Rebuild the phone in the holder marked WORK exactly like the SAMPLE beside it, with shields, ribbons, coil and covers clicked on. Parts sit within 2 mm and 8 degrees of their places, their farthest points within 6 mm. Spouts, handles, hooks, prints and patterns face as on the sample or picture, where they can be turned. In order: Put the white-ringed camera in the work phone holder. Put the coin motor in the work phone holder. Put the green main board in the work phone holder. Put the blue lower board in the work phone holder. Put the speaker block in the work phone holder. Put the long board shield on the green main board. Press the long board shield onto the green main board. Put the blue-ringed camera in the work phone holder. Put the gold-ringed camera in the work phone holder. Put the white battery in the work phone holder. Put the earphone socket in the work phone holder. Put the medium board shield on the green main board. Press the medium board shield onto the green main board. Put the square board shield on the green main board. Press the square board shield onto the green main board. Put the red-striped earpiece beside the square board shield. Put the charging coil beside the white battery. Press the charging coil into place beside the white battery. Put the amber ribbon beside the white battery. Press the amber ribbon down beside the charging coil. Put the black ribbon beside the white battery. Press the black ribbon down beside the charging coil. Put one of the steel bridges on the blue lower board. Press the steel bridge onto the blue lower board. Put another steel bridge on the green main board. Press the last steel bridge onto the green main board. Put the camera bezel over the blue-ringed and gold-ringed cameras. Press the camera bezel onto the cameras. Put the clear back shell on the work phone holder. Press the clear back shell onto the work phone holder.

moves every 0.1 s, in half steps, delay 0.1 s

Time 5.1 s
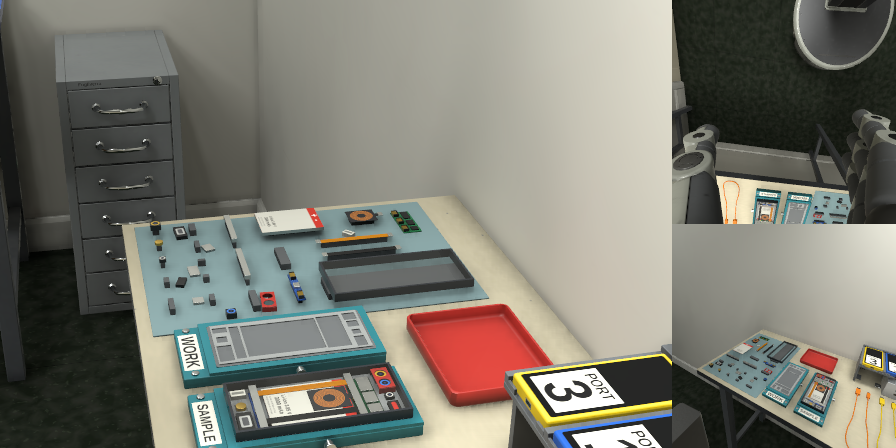C525 R384589423500600500466500594152t500408676i530590678m500590678r470590678e328442447

hold
B503500500
B511500502
B521500503
B531500505
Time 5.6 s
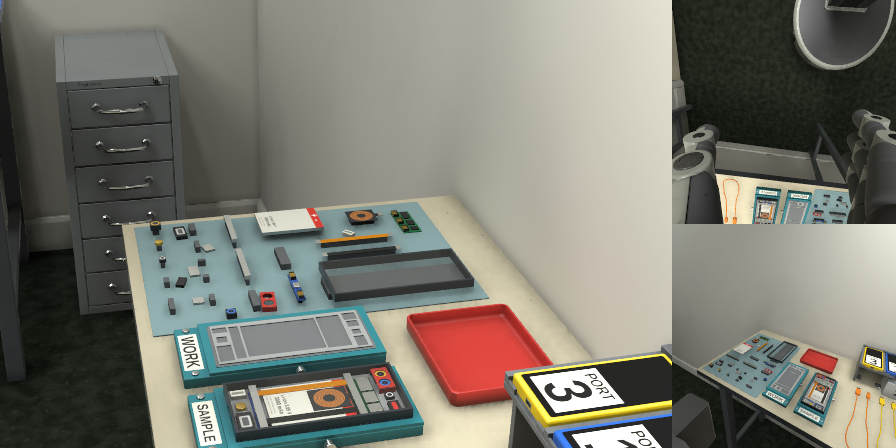C525 R388589425500600500466500594152t500408676i530590678m500590678r470590678e333442449

B541500506
B549500507
B555500508
B560501510
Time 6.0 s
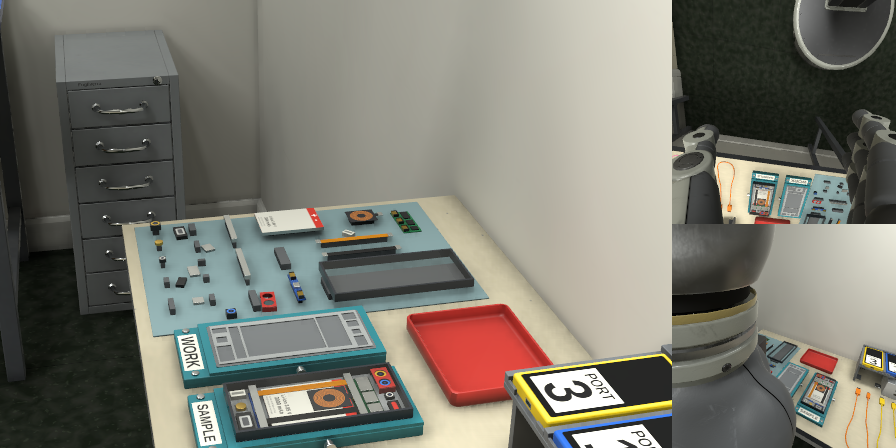C525 R409589435500600500464500593152t500408676i530590678m500590678r470590678e352442457

B564501510
B566501508
B566500508
B564501509
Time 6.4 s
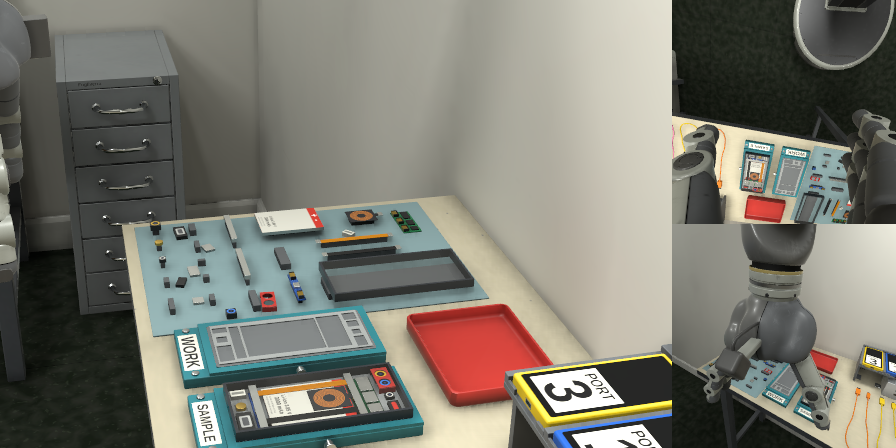C525 R437589449500600500461500592152t500408676i530590678m500590678r470590678e380442470

B561501510
B556500507
B549500505
B541500507
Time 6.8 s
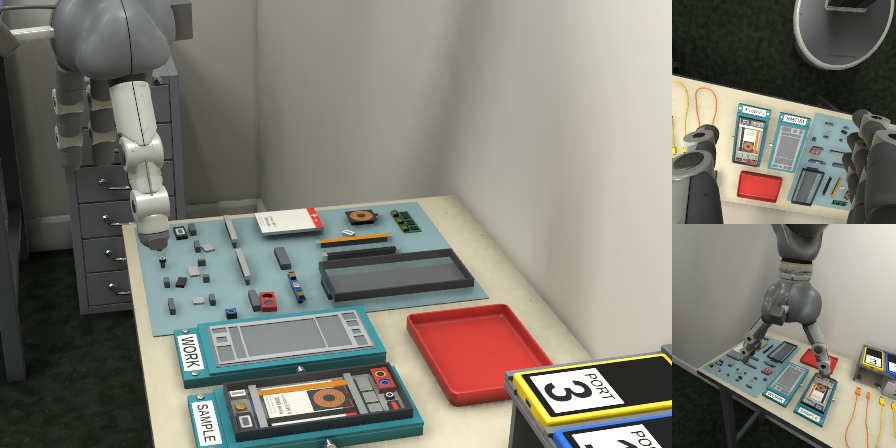C525 R461589462500600500459500591152t500408676i530590678m500590678r470590678e403442482

B532500506
B522500503
B511500502
hold
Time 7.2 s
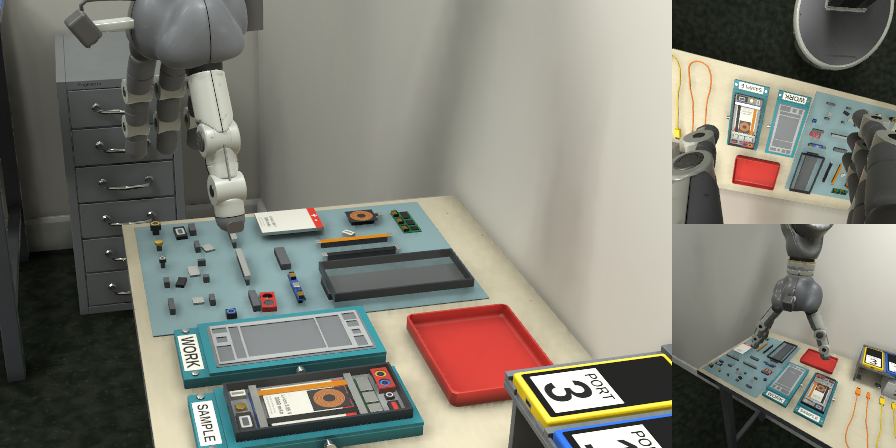C525 R471589468500600500458500591152t500408676i530590678m500590678r470590678e413442487

hold
hold
hold
hold
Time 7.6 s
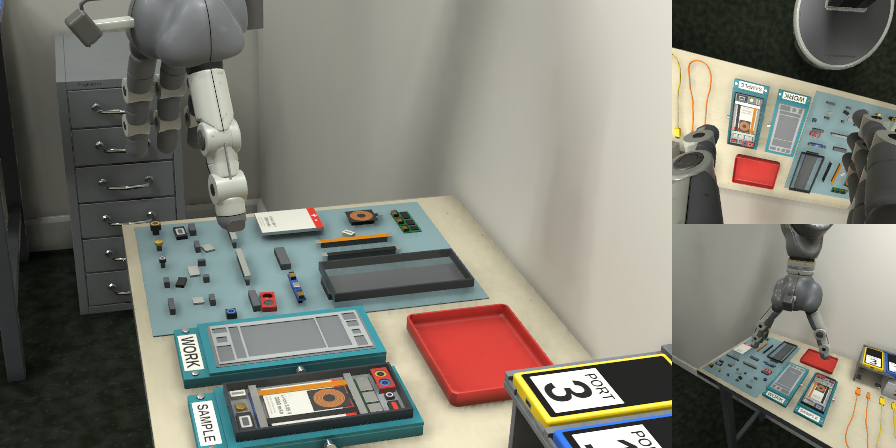C525 R471589468500600500458500591152t500408676i530590678m500590678r470590678e413442487

Ri500506497r500506497
Ri500517492r500517492
Ri500522488r500522488
Ri500522487r500522487
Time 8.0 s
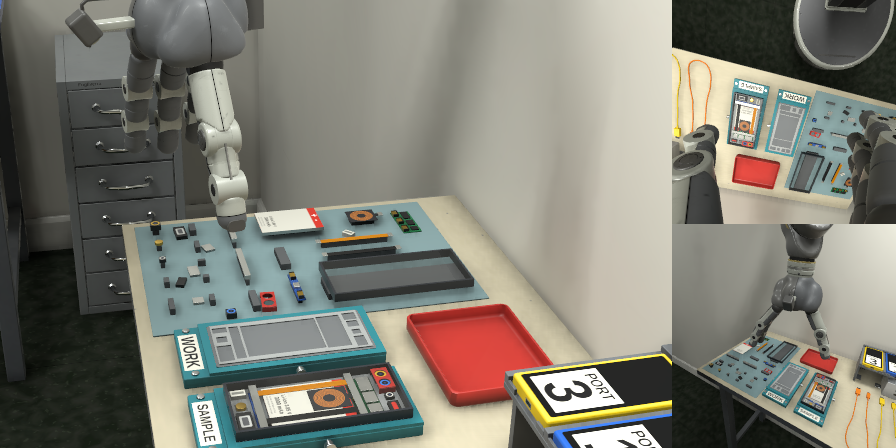C525 R471589468500600500458500591152t500408676i530608669m500590678r470608669e413442487

Ri500517488r500517488
Ri500513490r500513490
hold
hold
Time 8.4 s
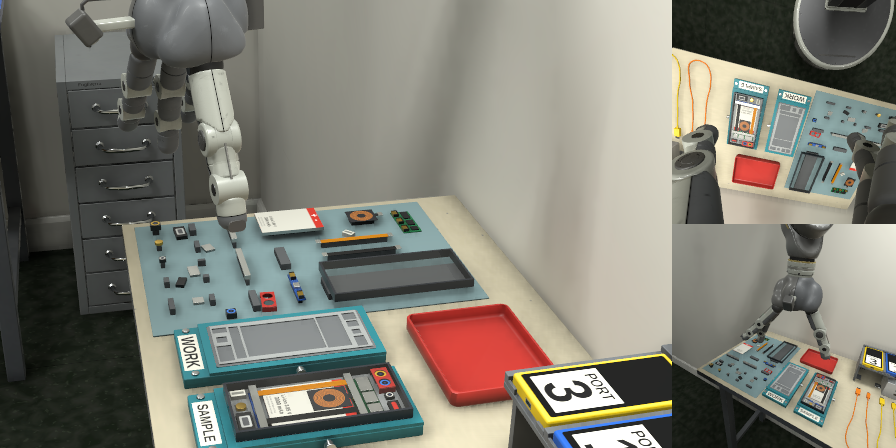C525 R471589468500600500458500591152t500407676i530623659m500590678r470623659e413442487

R497506510t500504500m500496500
R493512520t500512500m500488500
R489518535
R485524545t500510499m500490499
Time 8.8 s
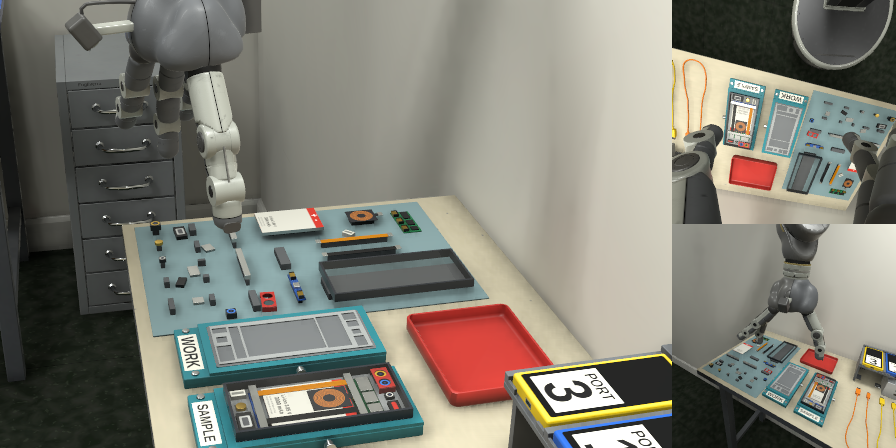C525 R469592474500600500458500591137t500418676i530624658m500578679r470624658e414442488

R481534560t500508499m500490499
R476540572t500507500m500489500
R474544577t500507500m500488500
R473544582t500507500m500488500
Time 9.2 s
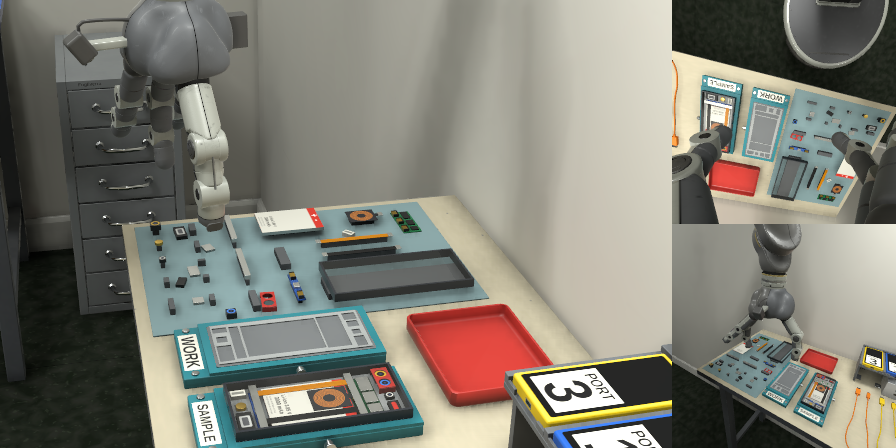C525 R464601489500600500458500591115t500427676i530624658m500565678r470624658e418444494

R474544580t500507500m500488500
R475542576t500508500m500488500
R477538567t500508499m500488500
R479532559t500509500m500488496
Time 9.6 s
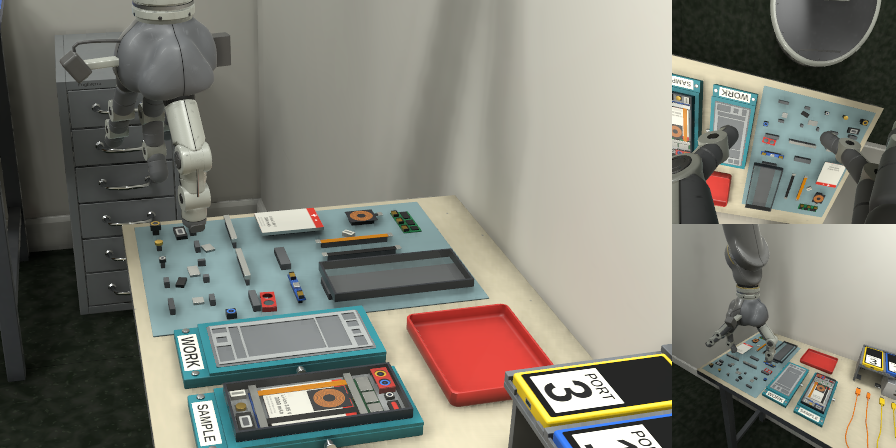C525 R459609504500600500458500591095t500434676i530624658m500552678r470624658e425447504

R483526548t500509500m500488490
R486520538t500510500m500487483
R491516526t500510500m500489487
R496510517t500510500m500489492
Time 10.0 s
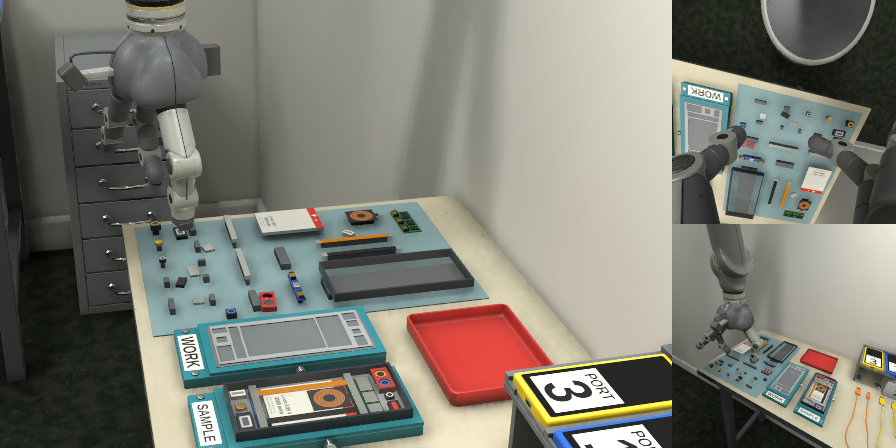C525 R456614513500600500458500591067t500444676i530624658m500535662r470624658e428450511

R498504509t500511493m500490497
Rt500512488m500489499
Rt500512485m500488500
Rt500512487m500489500
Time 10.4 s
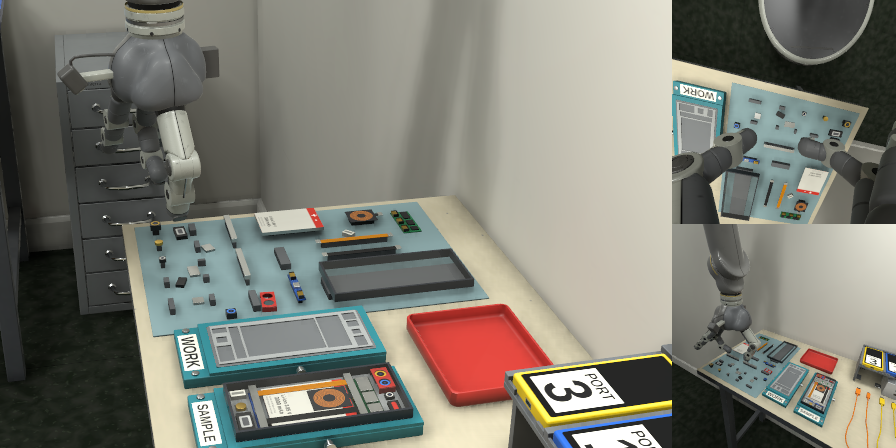C525 R456615514500600500458500591035t500462663i530624658m500520660r470624658e428451511

Rt500509492m500495500
Rt500507497m500496500
Rt500506500
Rt500505501
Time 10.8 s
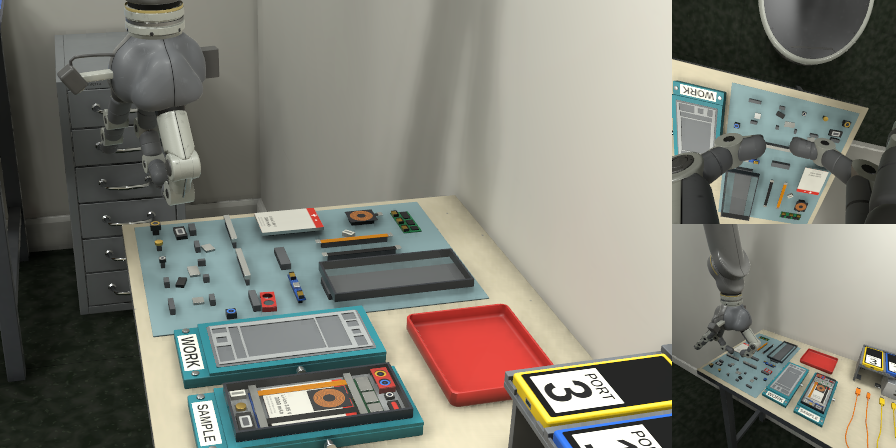C525 R456615514500600500458500591022t500470657i530624658m500515660r470624658e428451511

Rt500510500
Rt500503499m500498499
Rt500507497i500498501m500490495r500498501
Rt500502500i500501499m500500501r500501499
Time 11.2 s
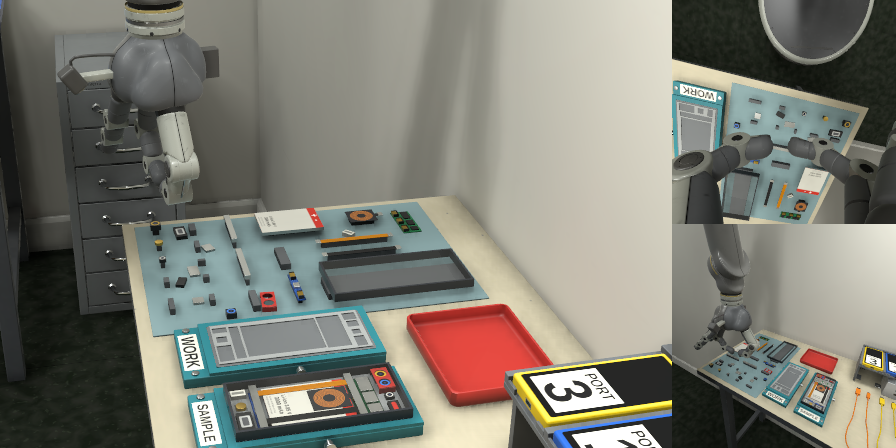C525 R456615514500600500458500591012t500476657i530623659m500512659r470623659e428451511

Rt500505501m500502501
R497500503t500504501m500505502
R495500512500504500500t500503500m500501500
R491502524500506500500t500507496i500499500m500488493r500499500
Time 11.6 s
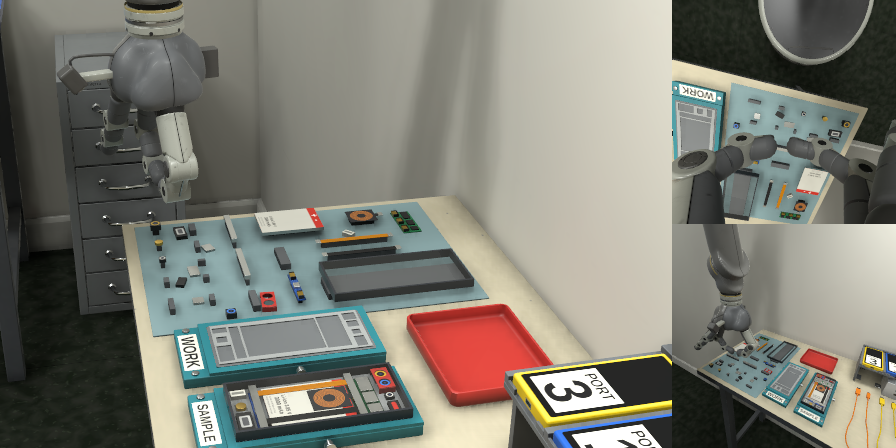C525 R455615515500600500459500591010t500481658i530623659m500514660r470623659e428451512

R486508538500506500500t500503500i500503497m500501500r500503497
R484520541500508500500
R489546532500510500500i500503497r500503497
R495566519500510500500i500505496r500505496
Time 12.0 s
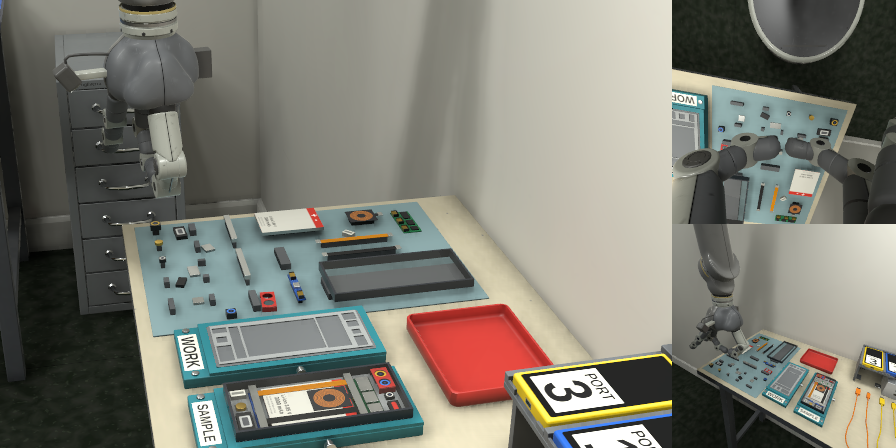C525 R452622523500600500466500594007t500484658i530621661m500514659r470621661e431455519

R498570506500508500500
R499562502500508500500
R500550500500508500500i500503497r500503497
R500540500501508498500
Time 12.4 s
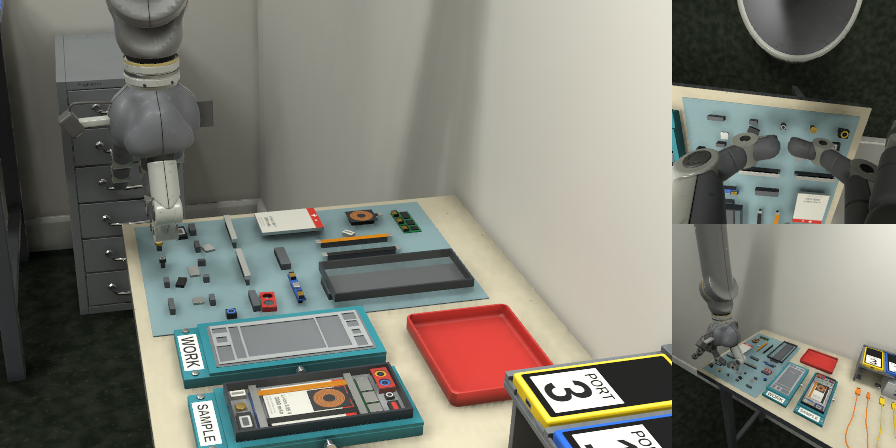C525 R452634524499600500471500596008t500484658i530624658m500514660r470624658e441467522

R500528500501508498500
R498518499i500503497r500503497
R500508500500502500500
hold
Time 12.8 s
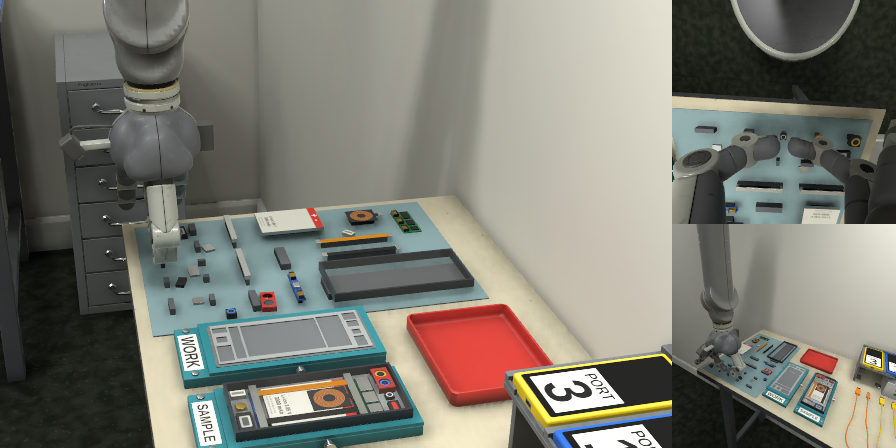C525 R452639523500600500475500597008t500484658i530622659m500514660r470622659e444471522

hold
R498504499
R498510499
R500512500
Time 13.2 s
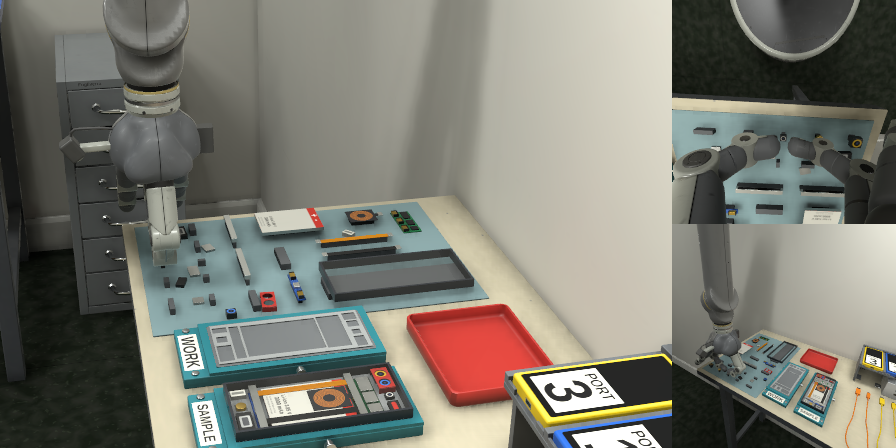C525 R452640523500600500475500597008t500484658i530622659m500514660r470622659e444472522

R500508500500502500500
R500504500
hold
hold
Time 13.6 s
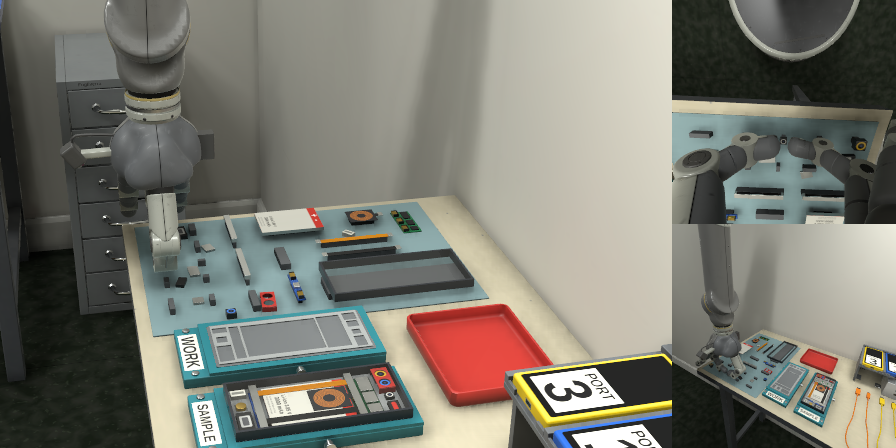C525 R452641523500600500476500597007t500484658i530622659m500514660r470622659e445473522

Rt500504500i500502498m500496500r500502498
Rt500505500
Rm500495500
Rt500504500i500503497m500495500r500503497
R500498500t500500499i500503497m500499499r500503497
R500488500i500501499m500498498r500501499
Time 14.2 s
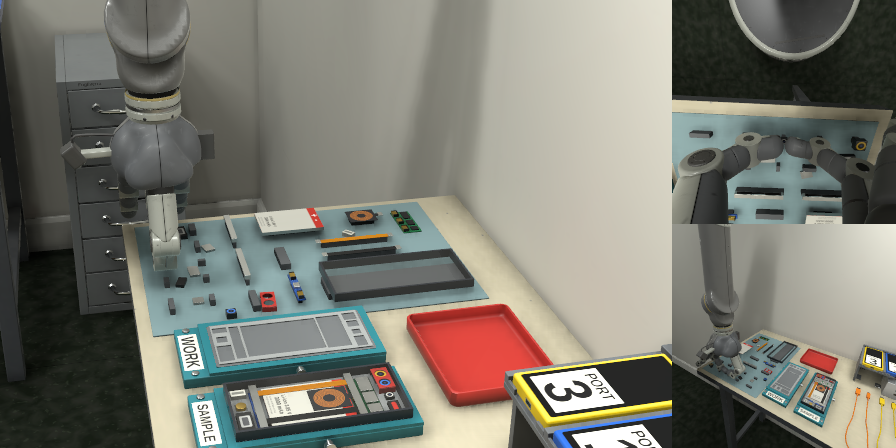C525 R452641523500600500476500597001t500487659i530621660m500511661r470621660e445473522

R503474497i500500499r500500499
R519466484t500502499i500500499m500497499r500500499
R540466471i500501499m500498499r500501499
R564478455502500501500
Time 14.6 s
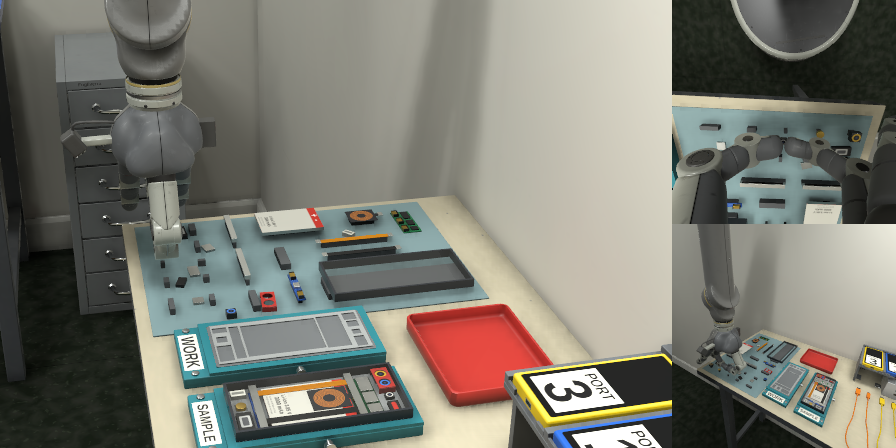C525 R456634520500600500476500597001t500487658i530616664m500511660r470616664e442467518

R580490442e506504437
R587496434503500500500e510516438
R588498436503500500500
R588500436503500500500
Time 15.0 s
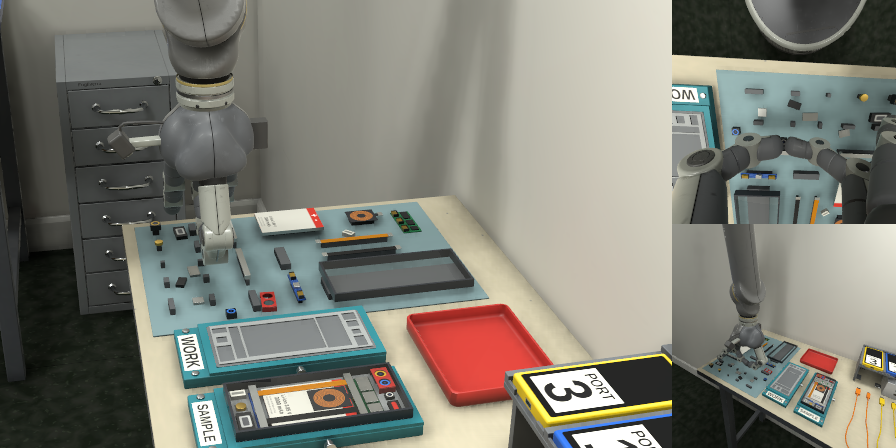C525 R475633507499600502476498597001t500487658i530616664m500511660r470616664e444470505

R589500434503500500500
R588500436503500500500
R584500437503500500500
R577504442
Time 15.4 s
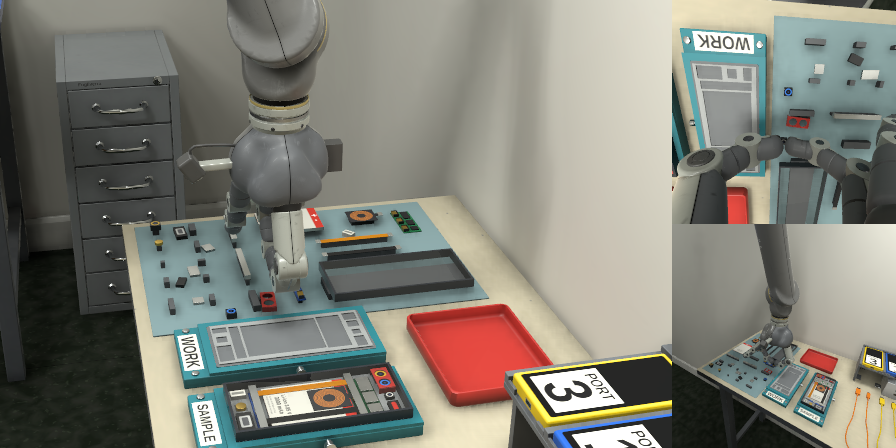C525 R494633493498600504476496597001t500487658i530616664m500511660r470616664e446478493

R568506450503500500500
R553514461
R540520471501502498500
R523522485
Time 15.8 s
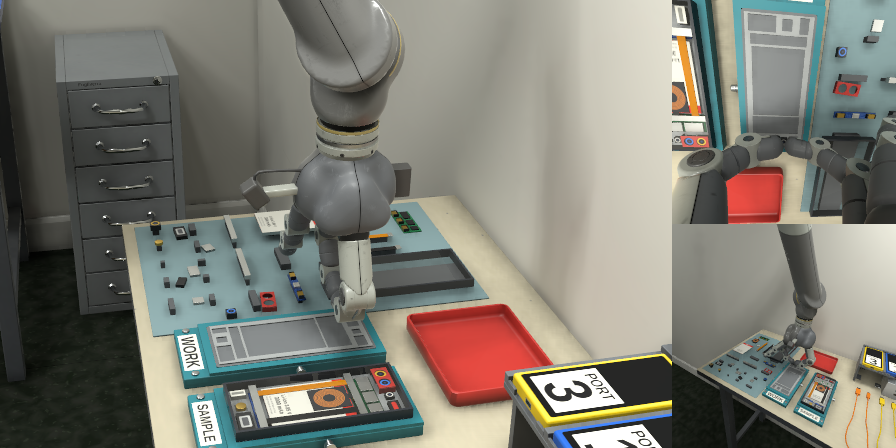C525 R507636484498600506476494597001t500487658i530616664m500511660r470616664e449488486

R508520494e509520505
R501512498e505508507
hold
hold
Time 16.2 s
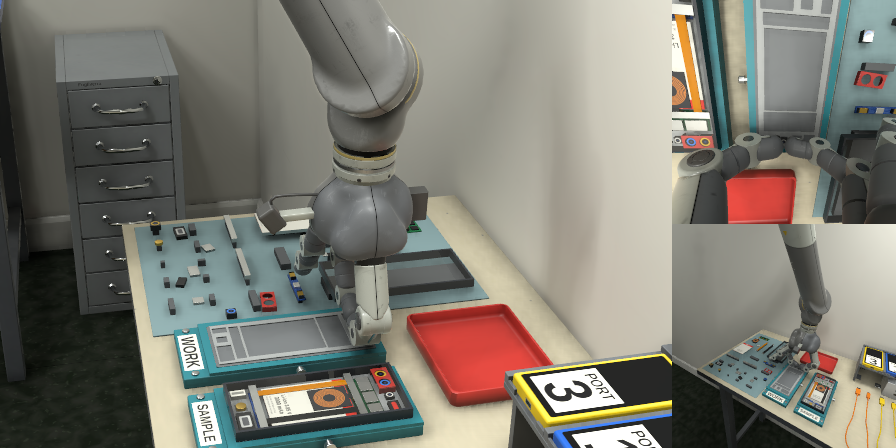C525 R508639483498600506476494597001t500487658i530616664m500511660r470616664e450490487

hold
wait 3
R500498503
hold
R500500500
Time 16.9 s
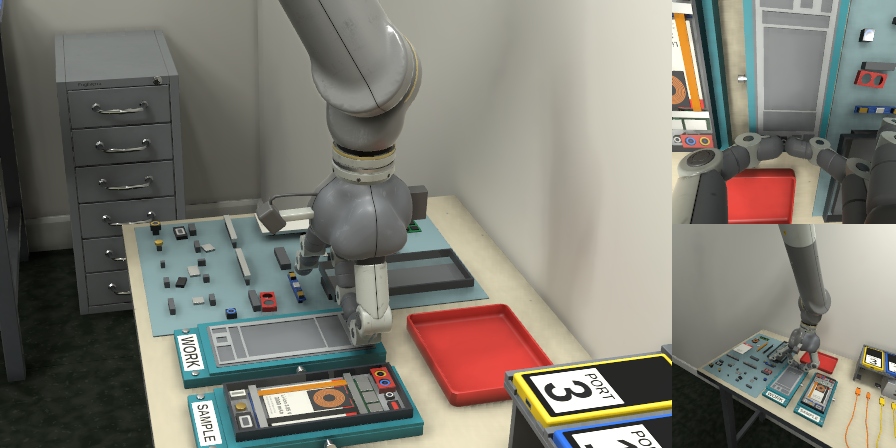C525 R508638483499600506476494597001t500487658i530616664m500511660r470616664e450490487

hold
hold
R500504500500498500500
R500508500
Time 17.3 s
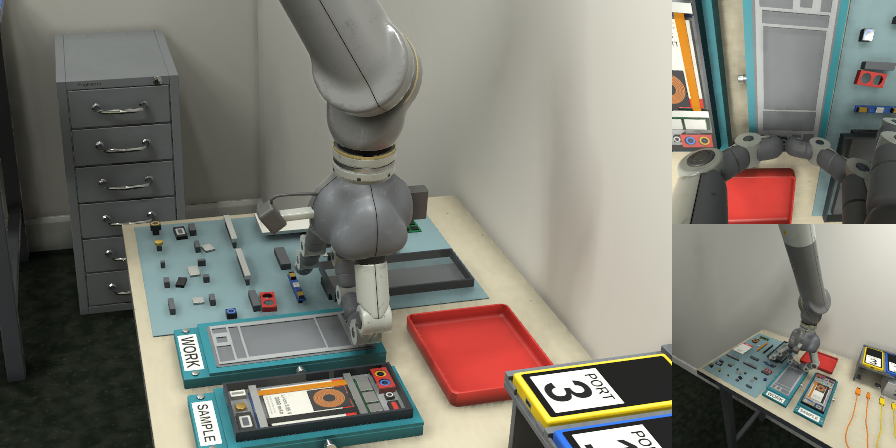C525 R508639483499600506476494597001t500487658i530616664m500511660r470616664e450491487

hold
hold
R500500500
hold
hold
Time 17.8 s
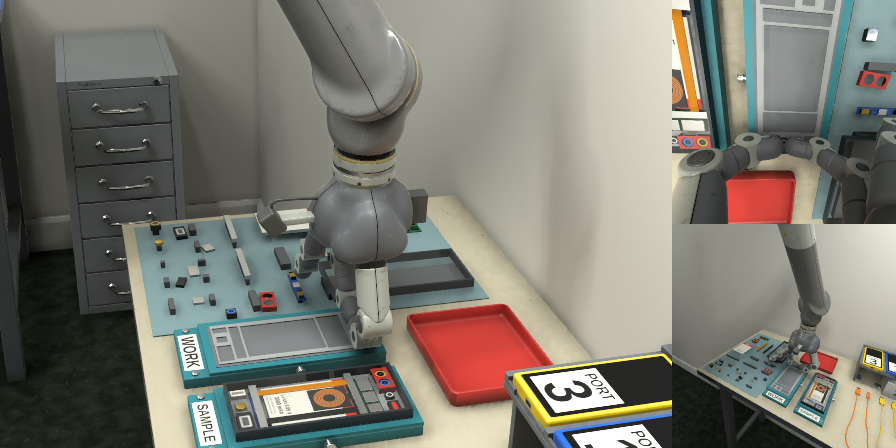C525 R508640483499600506475494597001t500487658i530616664m500511660r470616664e450491487

hold
hold
hold
Rt500501500i500502499m500498499r500502499
Rt500500501i500501500m500499500r500501500
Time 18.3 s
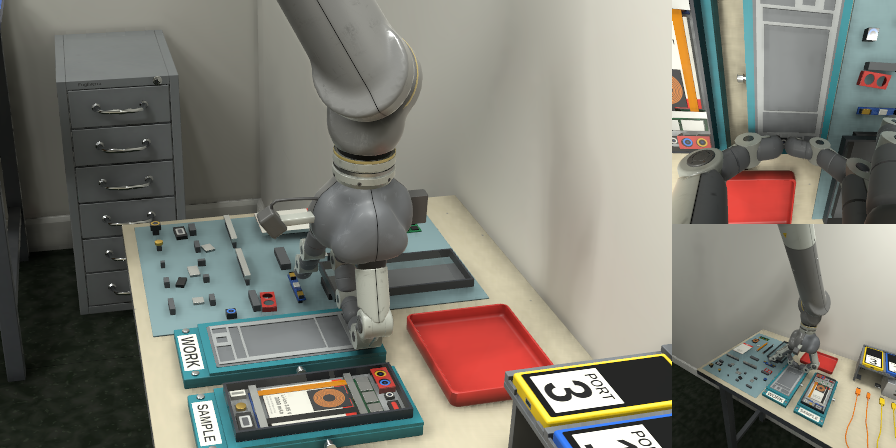C525 R508640483499600506475494597001t500487658i530617664m500511660r470617664e450491487

Rt500498500m500502500
Rt500497500m500503500
Ri500501499r500501499
Ri500505496r500505496
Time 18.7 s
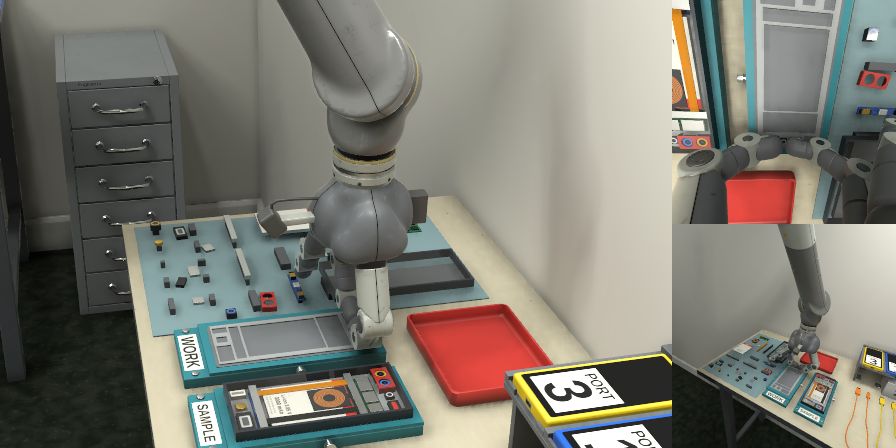C525 R508640483499600506475494597005t500485658i530617664m500513660r470616664e450491487

R500496500i500506495r500506495
R500490500
R500488500i500504496r500504496
hold
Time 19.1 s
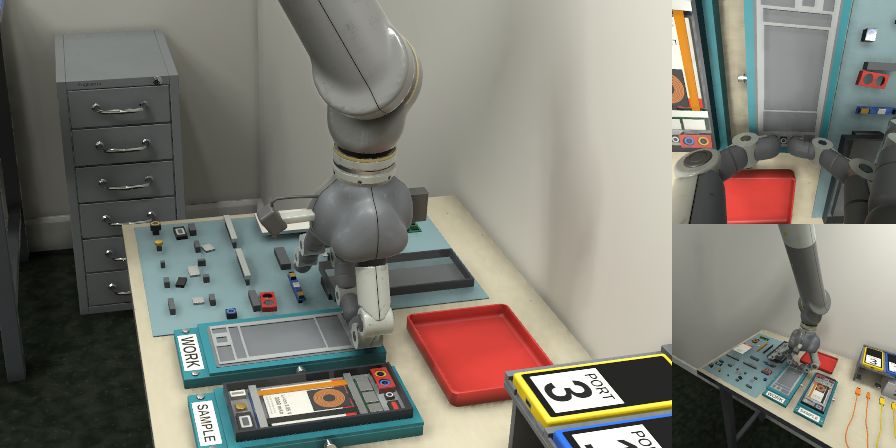C525 R508638483499600506475494597006t500484658i530622660m500514660r470622660e450490487

Ri500503497r500503497
R500500500
hold
R499494502t500498500m500501500
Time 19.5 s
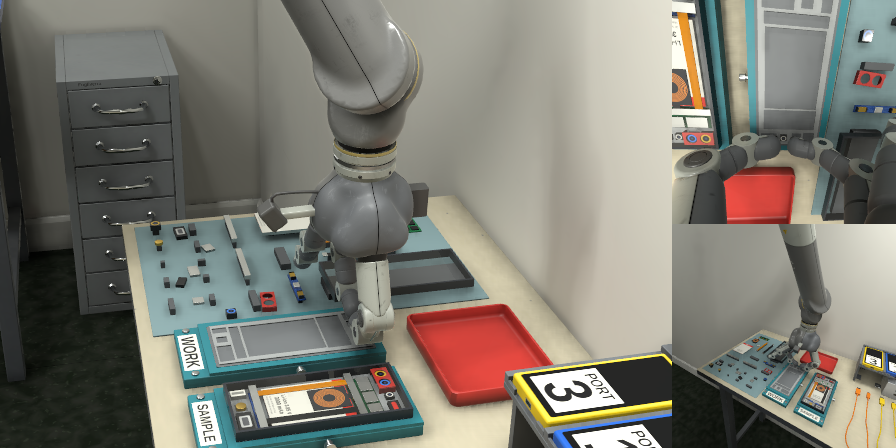C525 R508638483499600506475494597007t500484658i530621660m500514660r470621660e450490487

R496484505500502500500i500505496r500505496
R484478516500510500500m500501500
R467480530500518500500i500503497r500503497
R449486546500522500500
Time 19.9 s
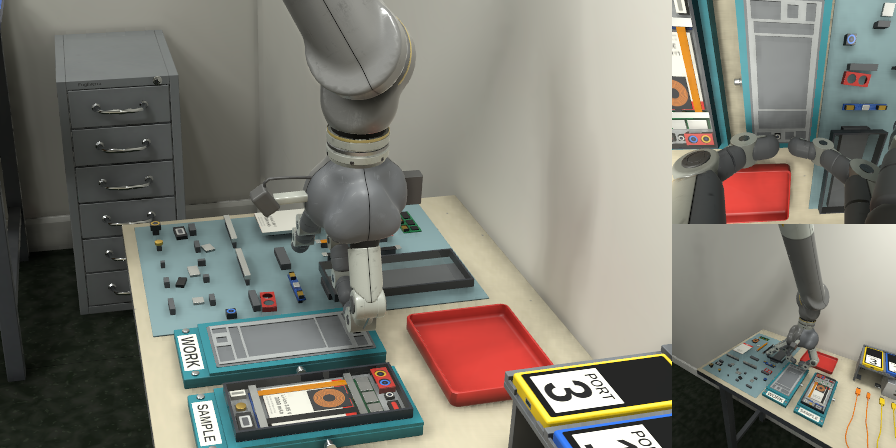C525 R503634488499600506485494599009t500482658i530625657m500515660r470624657e448484489

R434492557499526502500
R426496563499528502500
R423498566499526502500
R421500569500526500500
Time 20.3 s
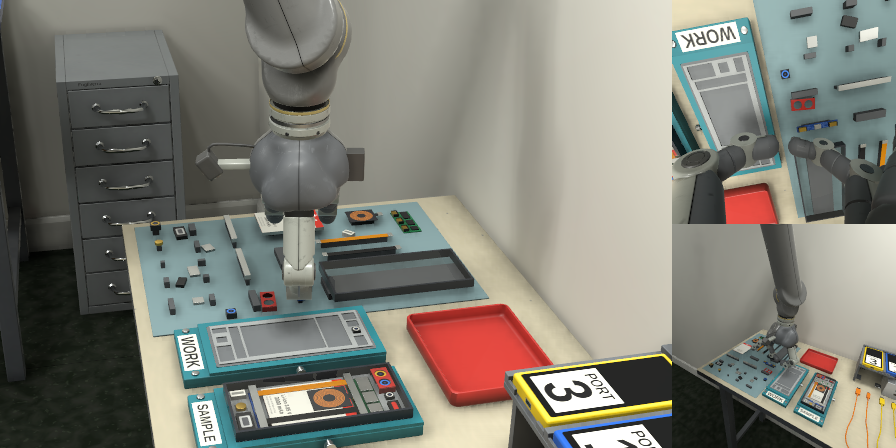C525 R489633500500600505503495600009t500482658i530625657m500515660r470625657e446475499

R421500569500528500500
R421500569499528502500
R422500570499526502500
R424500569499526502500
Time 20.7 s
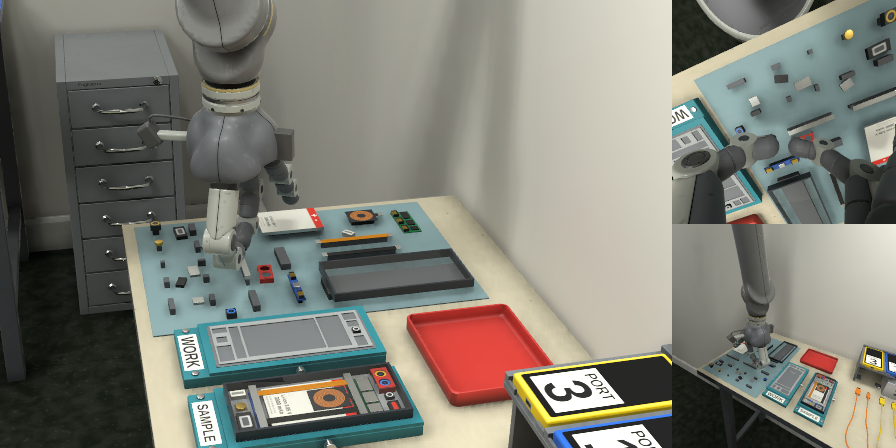C525 R469633517501600504527496596009t500482658i530625657m500515660r470625657e443469511

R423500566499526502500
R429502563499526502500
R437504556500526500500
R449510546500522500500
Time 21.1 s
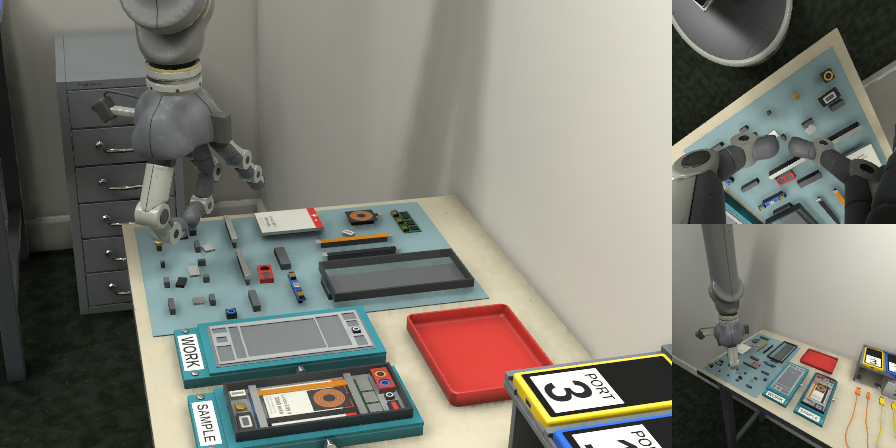C525 R454634530502600503546496589009t500482658i530625657m500515660r470625657e441466522

R459518533502516501500
R473522522502510501500
R488522511
R497516503
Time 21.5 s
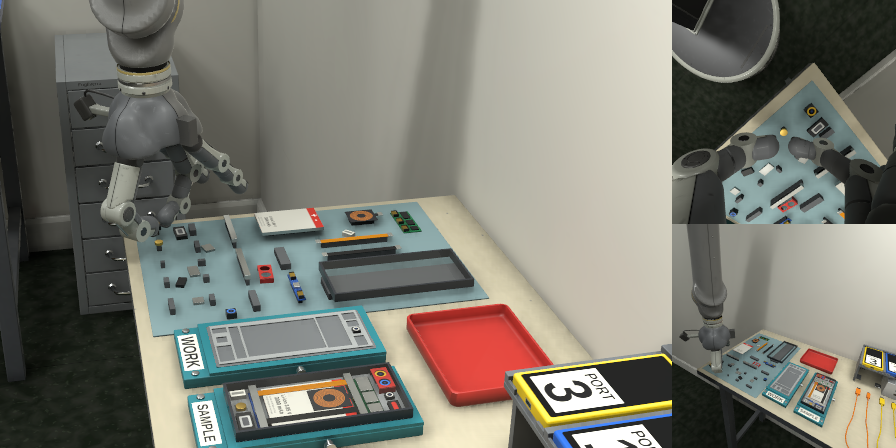C525 R449638534502600503551496586009t500482658i530625657m500515660r470625657e442470526

hold
R502500501500500500500
hold
R500500500
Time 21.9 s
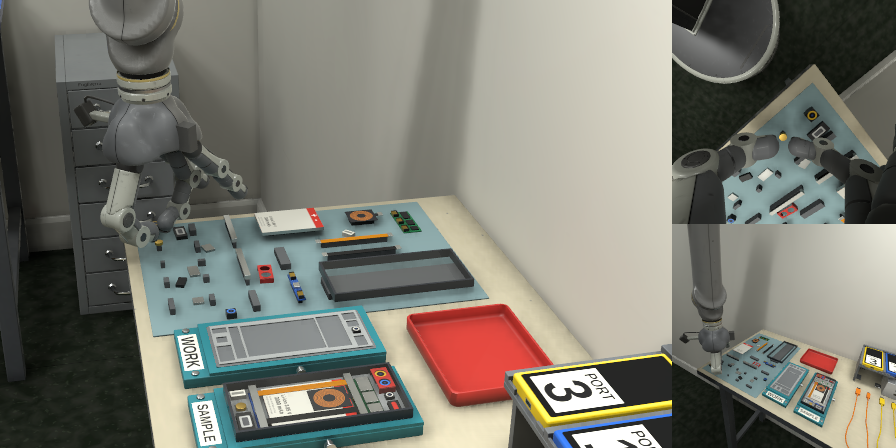C525 R449639535502600503551496586009t500482658i530625657m500515660r470625657e443471526

hold
hold
R500500497
hold
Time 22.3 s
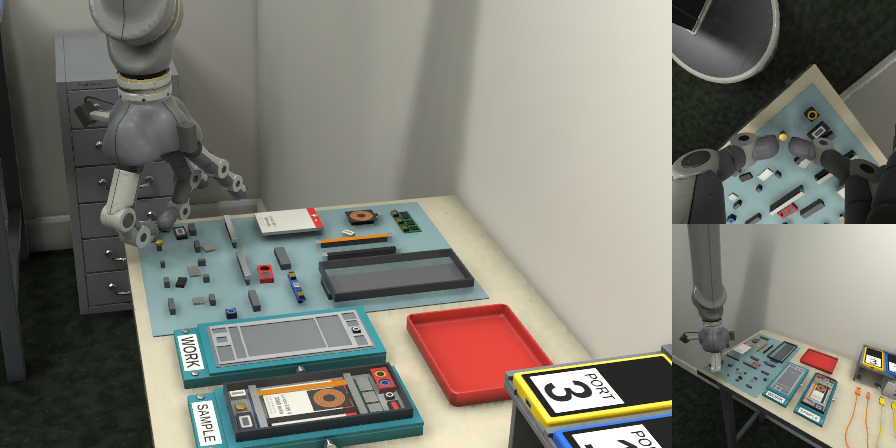C525 R449639534502600503551496586009t500482658i530625657m500515660r470625657e443471526

hold
hold
R500506500
R500512500
R500512500
